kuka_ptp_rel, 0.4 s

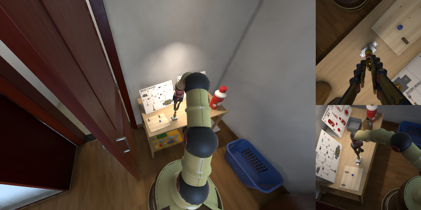R joints 29 30 26 77 -1 47 17, 604 -319 193, -1 -1 -100, 71 70 -1, 11. Torso joints 250. Camera 51 153 1002, 61 -29 -74, -43 -90 0

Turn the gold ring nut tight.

PTP_REL {A1 0.06, A2 0.12, A3 -0.01, A4 -0.21, A5 0.08, A6 0.29, A7 30.01}
GRIP(0.0)
